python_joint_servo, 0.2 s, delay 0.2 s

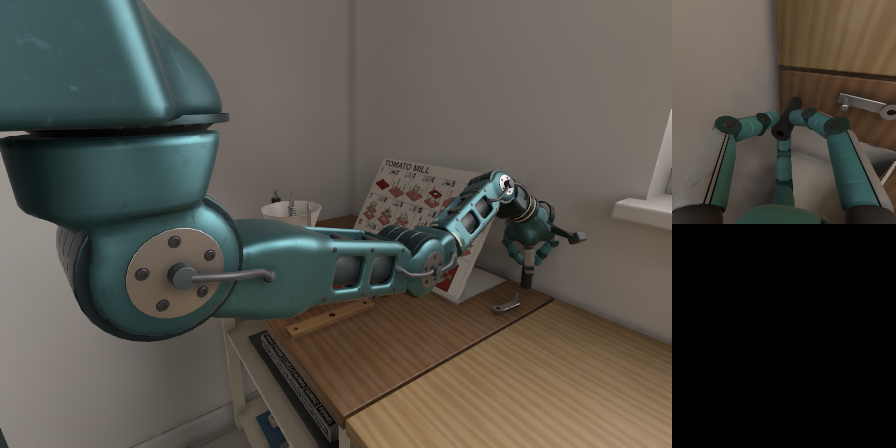R joints -9 65 46 -29 -56 -130, 811 70 84, 44 7 -90, -78 52 -34, 16, tips 0 -15 151, 14 8 152, -16 9 152. Torso joints 465. Base. Camera 60 -278 420, 53 79 -32, 83 -56 -1
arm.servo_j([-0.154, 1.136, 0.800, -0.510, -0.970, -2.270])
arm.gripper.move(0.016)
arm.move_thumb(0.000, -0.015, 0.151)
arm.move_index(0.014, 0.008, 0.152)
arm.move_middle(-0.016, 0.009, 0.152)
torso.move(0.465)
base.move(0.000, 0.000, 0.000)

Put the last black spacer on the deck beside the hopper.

arm.servo_j([-0.102, 1.033, 1.298, -0.289, -1.370, -2.616])
arm.gripper.move(0.001)
arm.move_thumb(0.000, 0.006, 0.140)
arm.move_index(-0.014, -0.008, 0.131)
arm.move_middle(0.012, -0.007, 0.132)
